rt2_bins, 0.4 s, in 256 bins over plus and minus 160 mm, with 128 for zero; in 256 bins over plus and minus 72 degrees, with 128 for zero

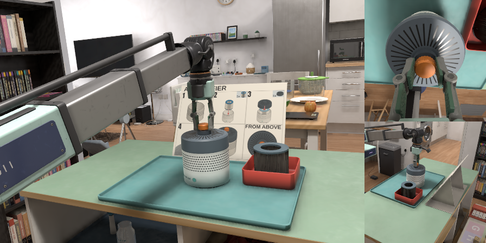R 844 -116 182, 0 0 -100, 13 -99 0, 32. Camera -44 -493 405, 87 44 -21, 43 -90 -8

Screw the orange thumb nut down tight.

0 128 128 128 128 128 128 134
